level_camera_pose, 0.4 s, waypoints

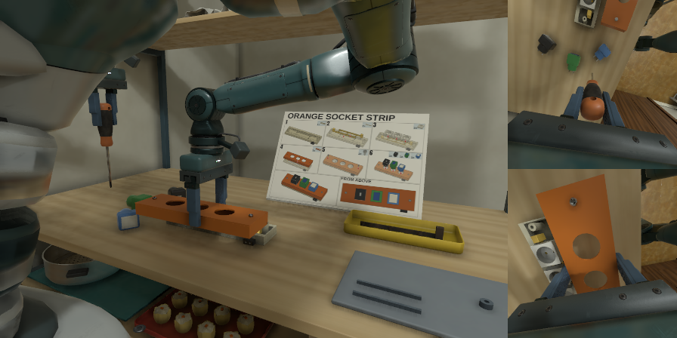R -87 207 575, 0 100 -1, -45 -1 -89, 78. L -351 36 730, 1 100 0, -40 0 -92, 33. Base. Camera 281, 0 20 98, 100 -1 0
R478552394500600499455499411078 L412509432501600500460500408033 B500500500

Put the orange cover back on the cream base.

R485551413499600500456500410068 L424507432501600499465500406000
